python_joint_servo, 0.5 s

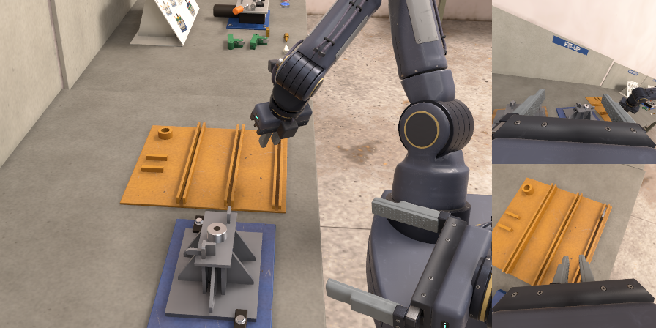R joints 40 20 57 129 -76 70 -57, 377 -289 104, 23 -44 -87, -88 -48 0, 19. L joints 38 -32 -32 134 61 84 72, 261 309 323, 88 -47 -7, -44 -86 26, 110. Torso joints 506. Base. Camera 356 801 736, 5 -84 -54, -100 -7 2
right.servo_j([0.696, 0.355, 0.987, 2.249, -1.319, 1.215, -0.990])
right.gripper.move(0.019)
left.servo_j([0.669, -0.554, -0.551, 2.342, 1.072, 1.458, 1.263])
left.gripper.move(0.110)
torso.move(0.506)
base.move(0.000, 0.000, 0.000)

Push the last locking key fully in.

right.servo_j([0.947, 0.335, 0.825, 2.141, -1.360, 1.118, -0.980])
